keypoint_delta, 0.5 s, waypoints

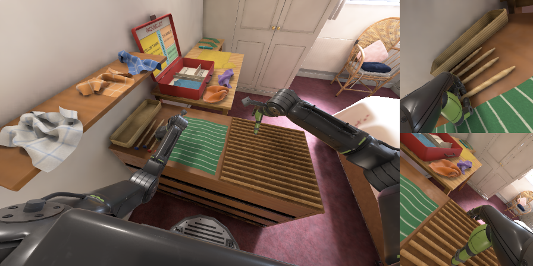R 259 448 438, 0 100 0, 21 0 98, 96, tips 15 -12 123, 21 106 124, 4 106 125, -13 107 122, -28 104 102. L -200 628 477, -5 100 2, 95 6 -30, 0, tips 18 -36 104, 18 -60 105, 6 -44 70, -10 -40 62, -21 -39 56. Base. Head 12 50. Camera 1316, 0 77 64, 100 0 0

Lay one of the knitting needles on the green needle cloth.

R500500499500499501500499501 L503503498508501498494500503t500506503i499497502m500500503r500500503l500500504 B500500500 E499500
